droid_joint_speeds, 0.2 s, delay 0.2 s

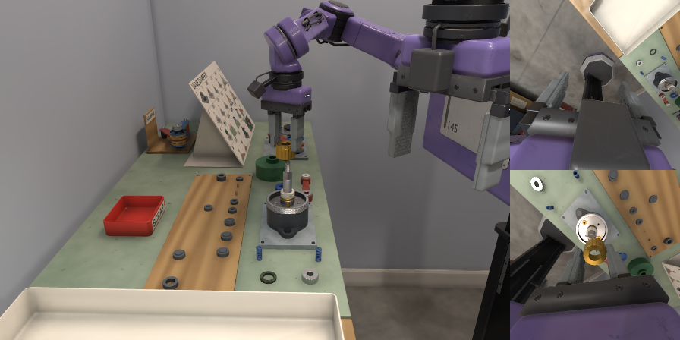R joints 119 48 72 114 -39 -104 -134, 445 -163 197, 0 -1 -100, 75 -67 0, 41. L joints 152 67 61 118 73 134 -158, 374 283 332, 0 0 -100, 38 -92 0, 94. Torso joints 776. Base. Camera 616 648 500, -11 -91 -41, -99 14 -3

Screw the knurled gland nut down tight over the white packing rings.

[0.00, 0.00, 0.00, -0.01, 0.00, 0.00, -0.01, 0.67, 0.00, 0.00, 0.00, -0.01, 0.00, 0.00, 0.00, 0.00, 0.000, 0.000, 0.000, 0.00]
